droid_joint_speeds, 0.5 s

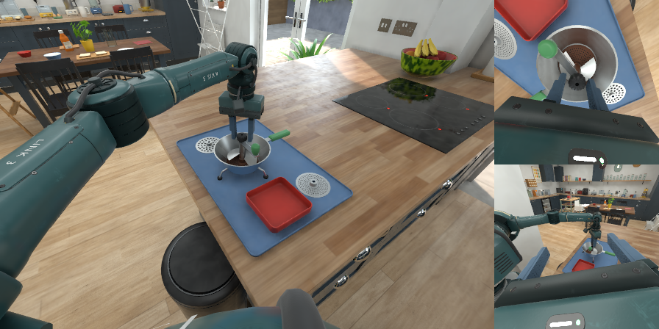R joints 44 40 22 118 -64 91 -23, 360 -237 436, 31 94 -13, 93 -28 23, 110. L joints 91 12 -87 43 -92 93 -154, 625 135 137, 0 0 -100, 9 100 0, 39. Torso joints 470. Base. Head 11 41. Camera 112 17 486, 74 15 -66, 20 -98 0

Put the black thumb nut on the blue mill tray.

[0.00, 0.00, 0.00, 0.00, 0.00, 0.00, 0.00, 0.00, 0.00, 0.00, 0.00, 0.00, 0.00, 0.00, 0.34, 0.79, 0.000, 0.000, 0.000, 0.000, 0.00, 0.00]
